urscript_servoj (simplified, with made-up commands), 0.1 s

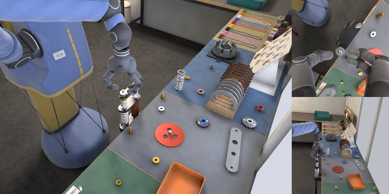R joints 141 29 -119 116 -70 39 144, 638 -113 165, -1 0 -100, 88 47 -1, 38, tips 0 -31 159, 15 29 160, -15 29 160. Torso joints 459. Base. Camera 1088 -664 782, -38 63 -68, 84 54 3
servoj([2.4565, 0.5102, -2.0698, 2.0178, -1.2289, 0.6749, 2.5116])
rq_move(192)
set_thumb([0.000, -0.031, 0.159])
set_index([0.015, 0.029, 0.160])
set_middle([-0.015, 0.029, 0.160])
set_torso([0.459])
set_base([0.000, 0.000, 0.0000])

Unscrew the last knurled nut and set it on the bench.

servoj([2.4313, 0.5133, -2.0694, 2.0399, -1.2193, 0.6383, 2.5349])
rq_move(191)
set_middle([-0.015, 0.030, 0.160])
set_base([0.000, 0.000, -0.0001])
